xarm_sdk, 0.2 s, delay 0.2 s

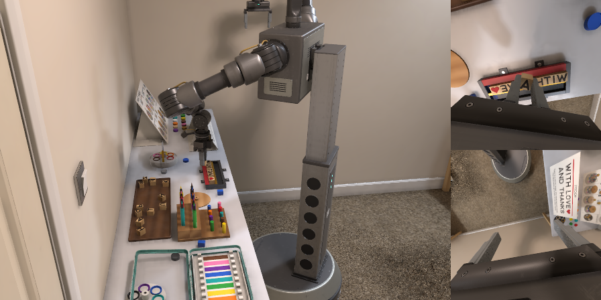R 343 -352 1389, 0 -1 -100, 84 54 0, 110. L 377 212 855, 0 0 -100, 13 -99 0, 21. Base. Camera -449 1698 1706, 39 -82 -42, -90 -43 -1
right.set_servo_cartesian([342.6, -351.7, 1389.2, -179.8, 0.3, 122.4])
right.set_gripper_position(850)
left.set_servo_cartesian([377.4, 211.9, 854.5, 179.9, -0.2, 7.6])
left.set_gripper_position(160)
base.move(0.0, 0.0, 0.0)

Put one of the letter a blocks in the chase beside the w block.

right.set_servo_cartesian([342.6, -351.9, 1389.2, -179.9, 0.2, 122.4])
left.set_servo_cartesian([363.3, 118.9, 839.6, 179.9, -0.1, 31.0])
left.set_gripper_position(0)
base.move(0.1, 0.0, 0.0)
